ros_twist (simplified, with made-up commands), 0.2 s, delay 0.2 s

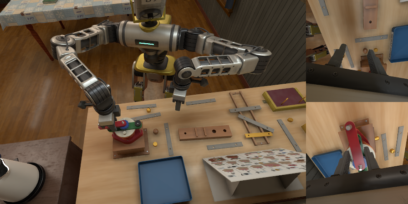R 509 -50 221, 0 1 -100, -94 -33 0, 35. L 349 201 222, 0 0 -100, 100 -3 0, 54. Base. Camera 776 206 827, -55 -16 -82, -22 97 -4

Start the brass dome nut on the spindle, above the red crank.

right_twist: {linear: {x: -0.001, y: 0.001, z: 0.063}, angular: {x: 0.00, y: 0.00, z: 0.00}}
right_gripper: {position: 0.035}
left_twist: {linear: {x: -0.014, y: -0.040, z: -0.028}, angular: {x: 0.00, y: 0.00, z: -0.22}}
left_gripper: {position: 0.042}
cmd_vel: {linear: {x: 0.000, y: 0.000}, angular: {z: 0.00}}
